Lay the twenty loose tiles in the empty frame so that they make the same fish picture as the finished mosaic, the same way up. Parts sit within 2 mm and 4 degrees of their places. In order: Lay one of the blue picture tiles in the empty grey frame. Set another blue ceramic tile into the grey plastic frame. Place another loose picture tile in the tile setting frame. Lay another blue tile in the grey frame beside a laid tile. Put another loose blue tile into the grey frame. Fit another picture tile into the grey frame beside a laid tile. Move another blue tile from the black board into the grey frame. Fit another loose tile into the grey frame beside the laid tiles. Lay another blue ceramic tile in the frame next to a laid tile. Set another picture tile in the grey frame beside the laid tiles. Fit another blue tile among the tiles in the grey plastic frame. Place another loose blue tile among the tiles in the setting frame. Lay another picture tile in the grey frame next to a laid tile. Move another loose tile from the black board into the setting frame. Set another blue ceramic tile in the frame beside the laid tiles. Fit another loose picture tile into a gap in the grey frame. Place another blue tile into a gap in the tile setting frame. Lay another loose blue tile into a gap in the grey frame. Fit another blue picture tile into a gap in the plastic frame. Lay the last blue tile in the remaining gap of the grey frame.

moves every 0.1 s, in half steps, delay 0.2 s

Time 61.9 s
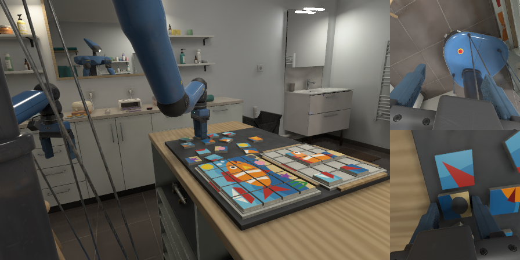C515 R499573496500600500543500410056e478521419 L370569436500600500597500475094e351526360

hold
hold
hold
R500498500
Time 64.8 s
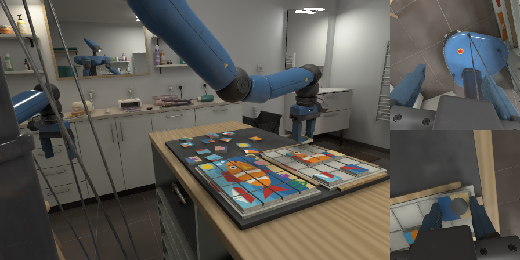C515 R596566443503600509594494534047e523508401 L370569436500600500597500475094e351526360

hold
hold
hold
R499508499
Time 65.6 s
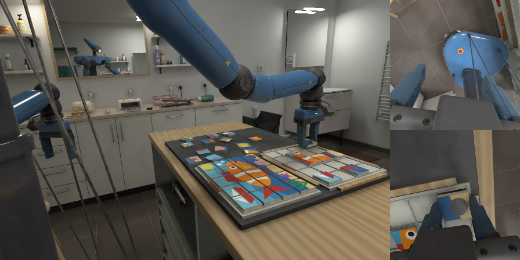C515 R596570442504600509593493536047e523508401 L370569436500600500597500475094e351527360

R497502494499500501500
R497504497488500505500
R500508500483500508510
R499506501487500507509
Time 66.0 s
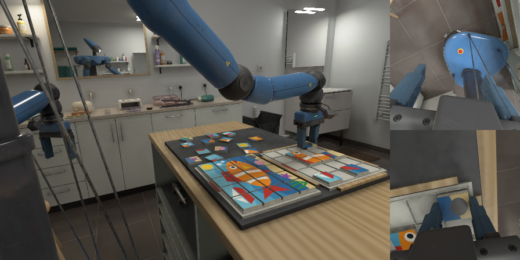C515 R596571442502600506593496536047e524506402 L370569436500600500597500475094e351527360

hold
R500502500
R501498499
R500488500
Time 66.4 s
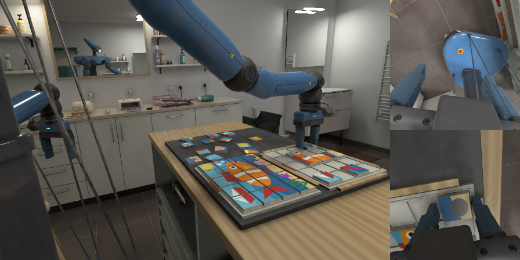C515 R596572442500600500593501536057e527502405 L370569436500600500597500475094e351527360

R499480501
R490476507500494500500
R478476515500488500500
R461478528500478500500
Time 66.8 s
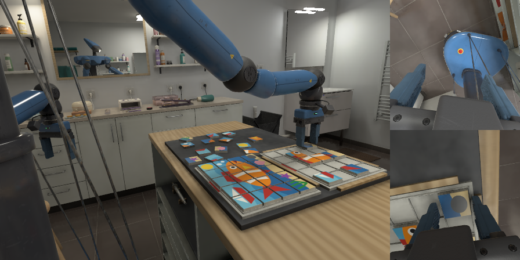C515 R595569442500600500593500538056e526504404 L370569436500600500597500475094e351526360

R445482540500468500500
R424488554500458500500
R408494566500450500500
R401498570500446500500
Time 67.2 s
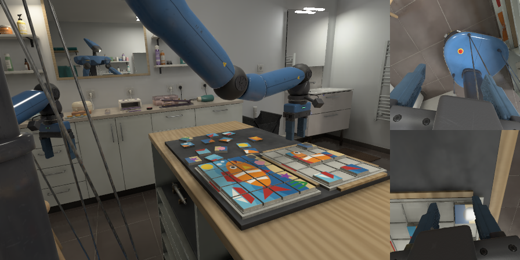C515 R583565451500600500581500558056e517510406 L370569436500600500597500475094e351527360

R401498570500444500500
R401500570500444503500
R402500571500444503500
R402500571501444501500
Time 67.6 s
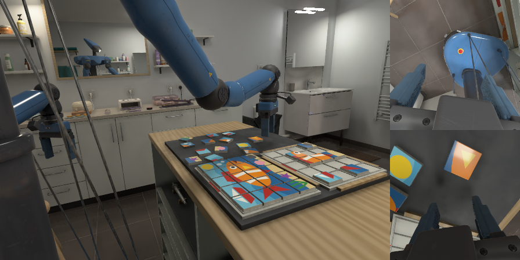C515 R561564466500600500550500587056e505516411 L370569436500600500597500475094e351527360

R399500571500446500500
R399500571500446500500
R401500570501444501500
R404504567501446501500
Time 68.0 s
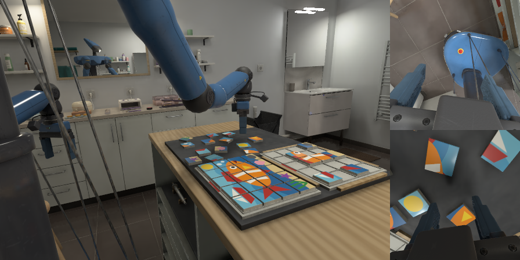C515 R539564482500600499509501600056e495518416 L370569436500600500597500475094e351527360

R410508564501450501500
R421510556501456501500
R440510544500466500500
R461510528500478500500
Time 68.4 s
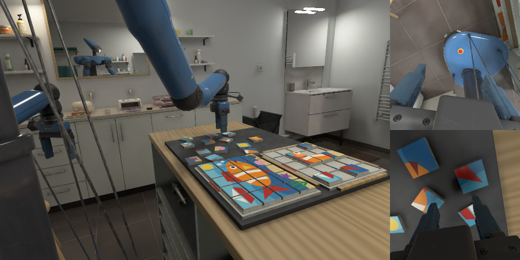C515 R519566495500600500471500596056e487516423 L370569436500600500597500475094e351527360

R477508516501488501500
R490504507501494501500
hold
hold
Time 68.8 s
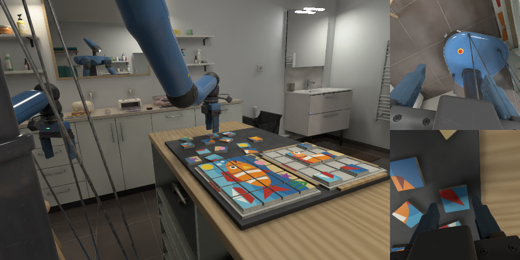C515 R513568500500600500460500592056e485515425 L370569436500600500597500475094e351526360

hold
hold
R500512500
R500522500
R500522497
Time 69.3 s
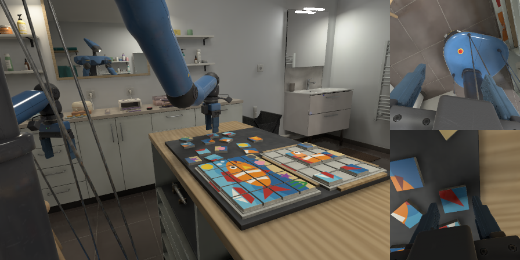C515 R513569500500600500460500591056e485515425 L370569436500600500597500475094e351526360

R501518499
R500514500
R500506500500500500480
R500502500
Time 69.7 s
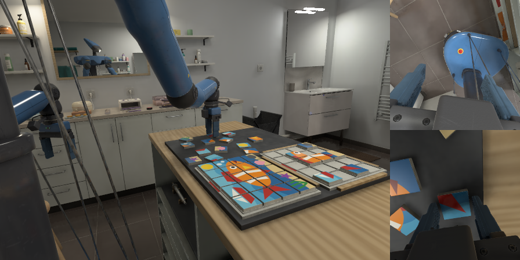C515 R513573499499600500460500592056e485515425 L370569436500600500597500475094e351527360

hold
hold
R500498500
R500490500
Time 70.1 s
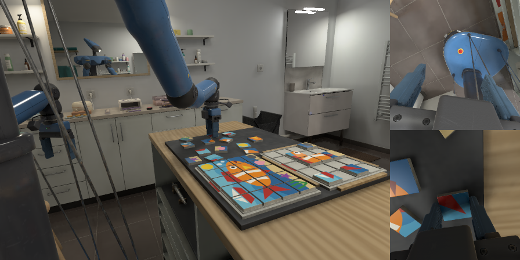C515 R513574499499600500460500592047e485515425 L370569436500600500597500475094e351527360

R500478497501502499500
R506472489501508499500
R512472478499516499500
R526476460497530500500
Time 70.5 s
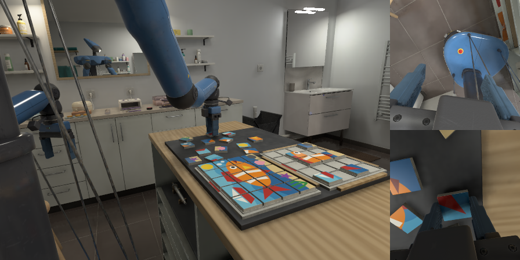C515 R513570499500600501462500593047e485516424 L370569436500600500597500475094e351527360

R538480444500544500500
R551486423499560499500
R562488408499572499500
R566492401500578497500
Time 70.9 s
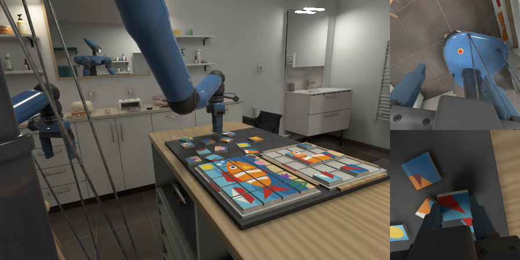C515 R522565487501600500494500600047e486521416 L370569436500600500597500475094e351527360

R566496401499578496500
R565498399499578496500
R566500401500578497500
R566500401500578497500
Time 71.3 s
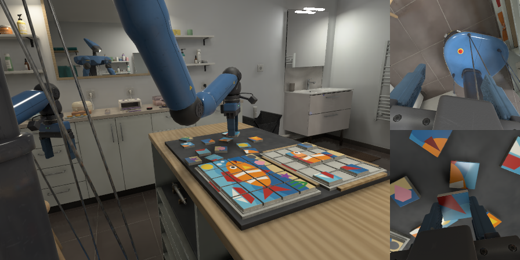C515 R536564465503600499552499586047e489526403 L370569436500600500597500475094e351527360

R566500401500578497500
R566500401502578496500
R566500401502578496500
R565500402502578496500
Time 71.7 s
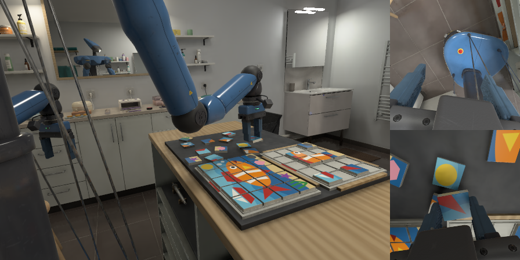C515 R551564443504600499591497541047e491529394 L370569436500600500597500475094e351527360

R565498399502578496500
R565498399502578496500
R566500401503578494500
R566500401503578494500
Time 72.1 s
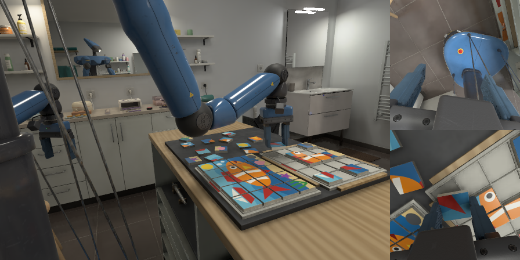C515 R566564421505600498598495482047e495529387 L370569436500600500597500475094e351526360

R566498401503578494500
R566498404503576494500
R560500409503572494500
R551502423503562494500
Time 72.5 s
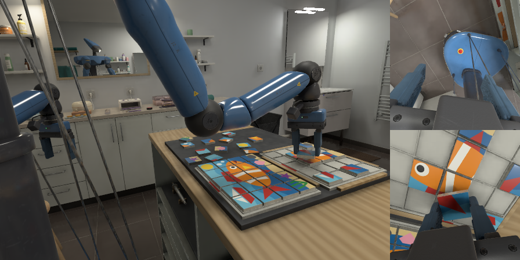C515 R581564399507600497571493430047e502527381 L370569436500600500597500475094e351526360

R539508439502548496500
R527508459501532499500
R517506477501518499500
R507504490500508497500
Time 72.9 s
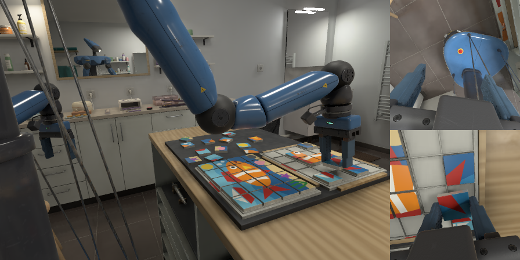C515 R590566385508600496539493408047e508524377 L370569436500600500597500475094e351527360

hold
hold
hold
R500508500
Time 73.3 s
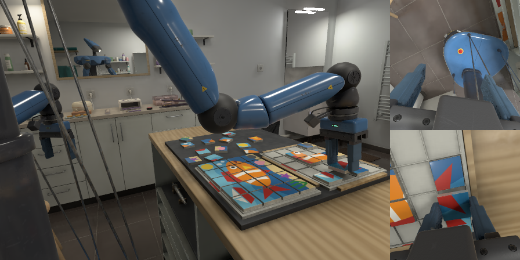C515 R591567384509599496536493407047e508524377 L370569436500600500597500475094e351527360

R500518500
R500520500
R497514500
R496506501
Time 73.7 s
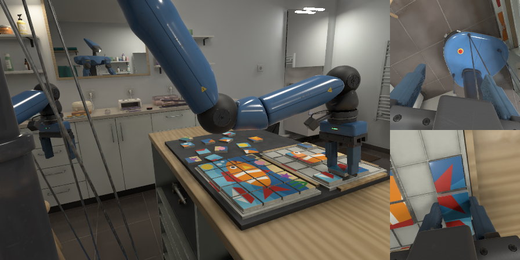C515 R591570384509600496536493407047e508524377 L370569436500600500597500475094e351527360

R494502503501500501500
R497504503504500510500
R499506501508500517510
R500506500507500513509
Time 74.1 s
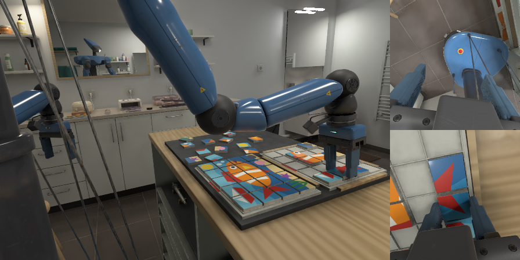C515 R591571384506600497536495407047e509524377 L370569436500600500597500475094e351526360

R499502501503500506500
hold
hold
hold
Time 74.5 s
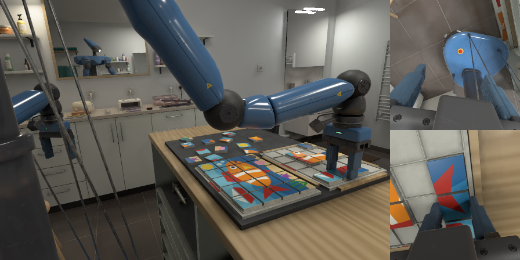C515 R591572384500600500536500407057e512522376 L370569436500600500597500475094e351527360

R501498499
R500490497
R497482500
R491476508
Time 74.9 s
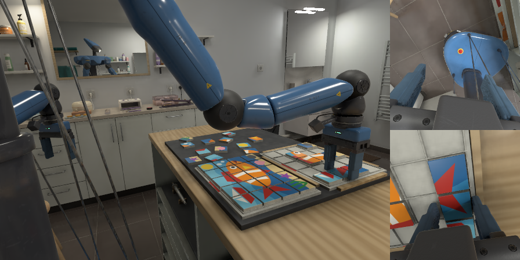C515 R591571384500600500536500407056e512522376 L370569436500600500597500475094e351527360

R479476519
R459478532
R442484546
R424490562501498499500
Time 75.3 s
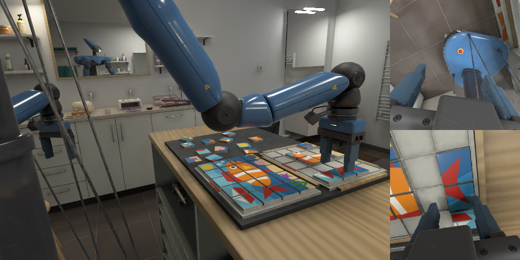C515 R586566388500600500536500407056e508524377 L370569436500600500597500475094e351527360

R409494576502498496500
R400496581502498493500
R398498581505498493500
R398500581506500495500
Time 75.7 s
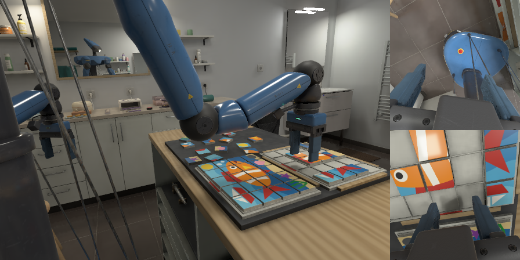C515 R567564403504600501538499407056e492531380 L370569436500600500597500475094e351527360

R399502582506500497500
R402502582504498499500
R402500582504498502500
R399500582506498503500
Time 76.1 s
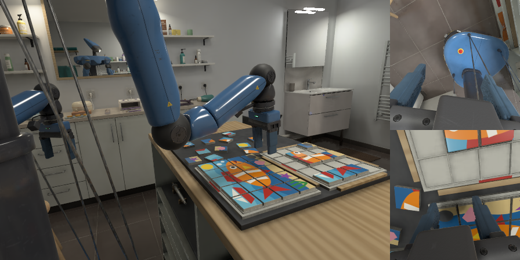C515 R544564421508600504538501408056e476534379 L370569436500600500597500475094e351527360

R399500582
R400500584503498503500
R399500582504498504500
R399500582504498504500
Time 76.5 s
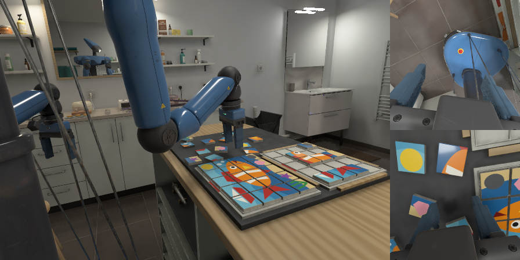C515 R522564439506600506539503408056e470535378 L370569436500600500597500475094e351527360

R400502584503500506500
R403506584500500506500
R408510580497498506500
R421512568494498505500
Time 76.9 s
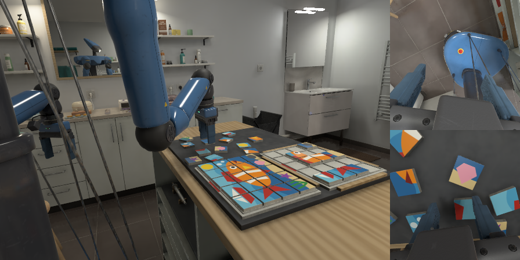C515 R500565456504600507540505408056e469535383 L370569436500600500597500475094e351527360

R437510553494498505500
R457508536494500505500
R475508523493500504500
R488506511
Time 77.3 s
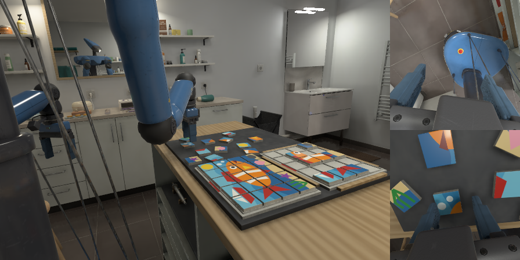C515 R485567467500600502541501409056e469533392 L370569436500600500597500475094e351526360

hold
hold
hold
R501512499
R501524499
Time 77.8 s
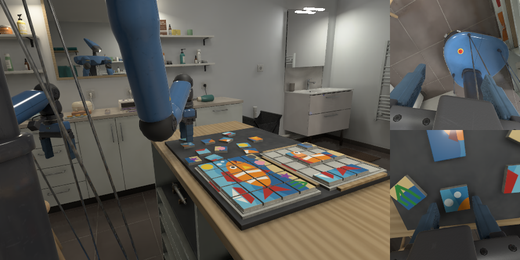C515 R484568469500600500541500409056e469533394 L370569436500600500597500475094e351526360

R501524499
R501518499
R501512499
R500506500500500500480
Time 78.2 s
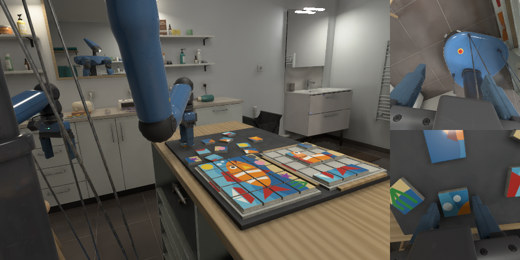C515 R484572469500600500541500409056e469533393 L370569436500600500597500475094e351527360

hold
hold
R500500500
hold
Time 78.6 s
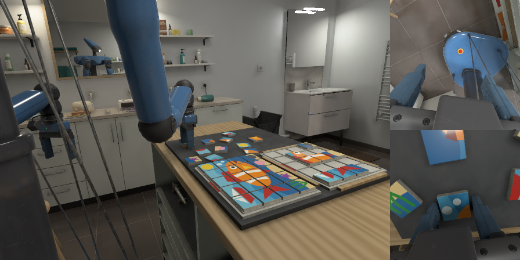C515 R484573469500600500541500409048e469533392 L370569436500600500597500475094e351527360

hold
hold
R500490500
R501480499501500499500
R510472496504496499500
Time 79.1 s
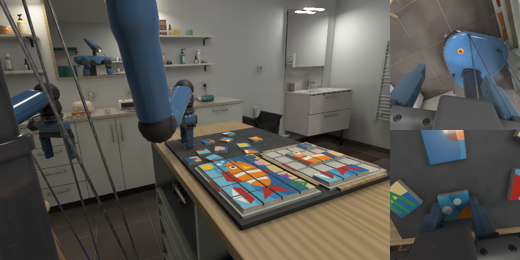C515 R484573468500600500541500409047e469533393 L370569436500600500597500475094e351527360

R523472490504488499500
R542476483506480497500
R559480476504472496500
R582484465504460496500
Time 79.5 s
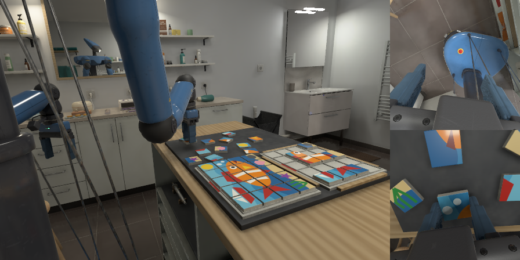C515 R489567467501600504549503413047e470533391 L370569436500600500597500475094e351527360

R598488459503452494500
R604494456502448493500
R605496455499448493500
R607498456496448496500
